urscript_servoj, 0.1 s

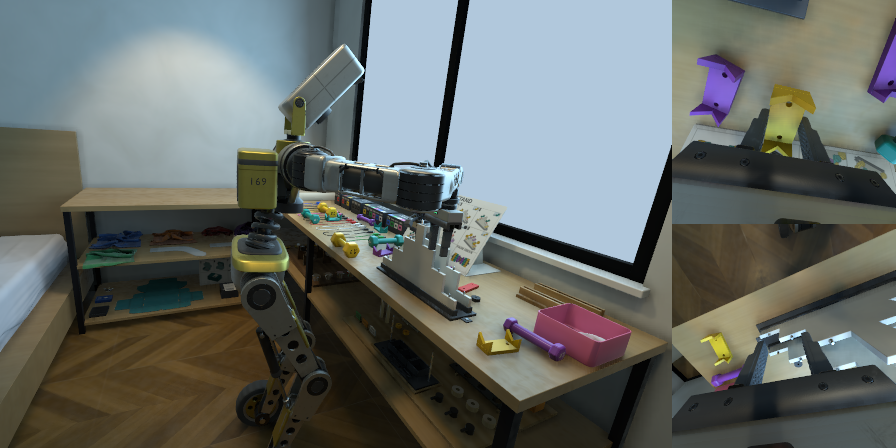R joints 90 60 -88 109 -90 91 -131, 421 -269 183, 0 0 -100, 0 100 0, 48. L joints 75 7 -87 50 -108 76 -128, 587 62 56, 14 2 -99, -12 99 0, 41. Torso joints 410. Base. Camera -135 -1045 471, 29 92 -25, 96 -28 8
servoj([1.5661, 1.0554, -1.5397, 1.8997, -1.5653, 1.5964, -2.2948]) # right
rq_move(144) # right
servoj([1.3133, 0.1283, -1.5165, 0.8810, -1.8927, 1.3351, -2.2421]) # left
rq_move(160) # left
set_torso([0.410])
set_base([0.000, 0.000, 0.0000])

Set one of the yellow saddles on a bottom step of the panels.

servoj([1.3481, 0.1886, -1.5126, 1.0608, -1.8894, 1.4022, -2.1249]) # left
rq_move(183) # left
